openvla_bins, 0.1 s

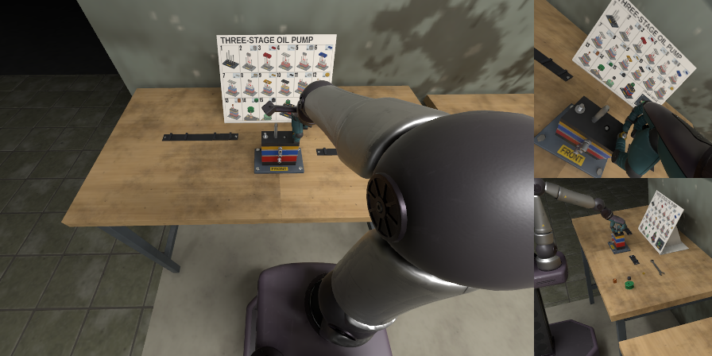R 88 -130 671, 0 57 82, -2 -82 57, 6, tips 20 32 106, 18 61 107, 7 45 69, -10 42 62, -22 40 56. Camera 594, 0 -57 -82

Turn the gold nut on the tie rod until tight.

128 129 128 128 128 128 19 124 129 128 131 128 128 128 128 128 128 128 128 128 128 128
